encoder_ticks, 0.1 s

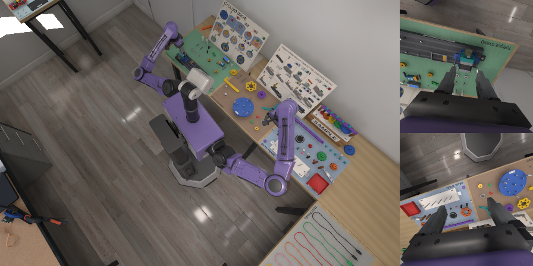R joints 147 64 62 117 -13 -127 96, 389 -260 290, 0 0 -100, 0 100 0, 94. L joints 135 124 70 115 -55 -134 50, 312 582 132, 19 3 -98, -16 99 0, 47. Torso joints 702. Base. Camera -127 -380 1374, 15 28 -95, 82 -57 -4
3718,2773,2759,3381,1898,604,3137,94,3586,3460,2850,3352,1422,521,2620,47,702,0,0,2048

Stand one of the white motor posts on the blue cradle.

3717,2771,2759,3379,1898,604,3137,94,3545,3304,2854,3255,1462,546,2745,44,702,0,0,2048
